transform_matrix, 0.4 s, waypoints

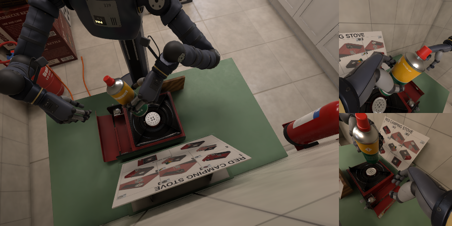R 530 -4 293, -31 26 -91, 64 77 0, 24, tips 15 27 124, 23 66 126, 6 66 125, -10 41 66, -21 39 59. L 485 169 333, 12 -72 -68, -99 -6 -10, 59, tips 15 -5 125, 23 -80 125, 6 -79 125, -10 -43 56, -22 -42 51. Base. Camera 762 336 902, -38 -3 -92, -10 99 1
right matrix: -0.702 0.640 -0.313 0.530 0.584 0.769 0.261 -0.004 0.408 0.000 -0.913 0.293; gripper: 0.024; thumb: 0.015 0.027 0.124; index: 0.023 0.066 0.126; middle: 0.006 0.066 0.125; ring: -0.010 0.041 0.066; little: -0.021 0.039 0.059
left matrix: -0.034 -0.993 0.115 0.485 -0.692 -0.060 -0.720 0.169 0.722 -0.104 -0.684 0.333; gripper: 0.059; thumb: 0.015 -0.005 0.125; index: 0.023 -0.080 0.125; middle: 0.006 -0.079 0.125; ring: -0.010 -0.043 0.056; little: -0.022 -0.042 0.051
base: 0.000 0.000 0.000

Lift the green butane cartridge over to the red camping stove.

right matrix: -0.702 0.640 -0.313 0.531 0.585 0.768 0.260 -0.002 0.407 -0.001 -0.913 0.293
left matrix: -0.033 -0.993 0.115 0.486 -0.690 -0.061 -0.721 0.171 0.723 -0.103 -0.683 0.333; gripper: 0.045; thumb: 0.017 -0.051 0.115; index: 0.021 -0.061 0.122; middle: 0.005 -0.052 0.116; little: -0.021 -0.041 0.052
base: -0.084 0.005 -0.116
